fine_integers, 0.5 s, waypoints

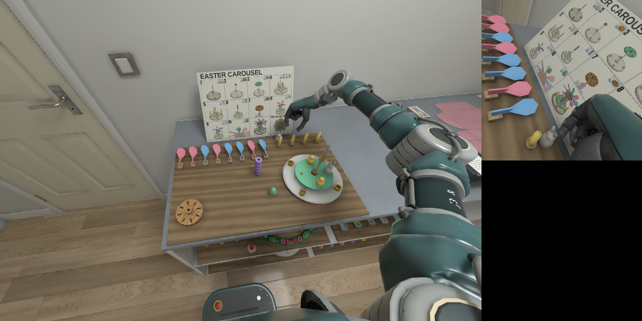R 655 -314 131, -13 13 -98, 72 69 -1, 20, tips 15 22 124, 16 71 125, 6 43 74, -10 40 66, -22 39 60. Base. Camera 129 -17 619, 61 -9 -79, -15 -99 0
65523,-31426,13127,-11647,-27293,-995,1966,1534,2234,12399,1553,7068,12524,618,4331,7372,-985,4024,6575,-2162,3936,5963,0,0,0

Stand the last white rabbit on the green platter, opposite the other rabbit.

69962,-29333,9977,-11559,-27694,-792,2006,1548,2185,12400,1559,6964,12518,610,4344,7396,-988,4031,6588,-2143,3934,5966,-18,2,0
